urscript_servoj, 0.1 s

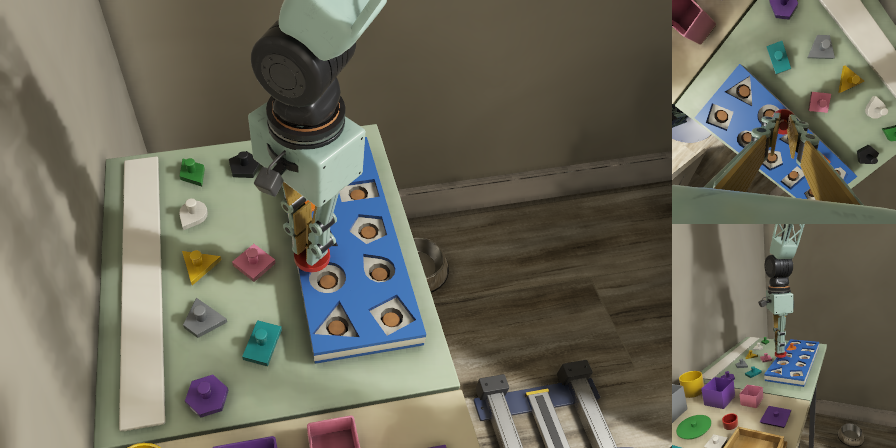R joints 39 37 115 0 26 -74, 572 -434 876, 1 -2 -100, 59 -81 2, 16. Torso joints 92. Camera 639 133 1644, -11 -61 -79, -98 19 0
servoj([0.6739, 0.6511, 2.0076, -0.0081, 0.4615, -1.2947])
rq_move(232)
set_torso([0.092])

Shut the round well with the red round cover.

servoj([0.6634, 0.6455, 2.0528, 0.0032, 0.4438, -1.2944])
rq_move(239)
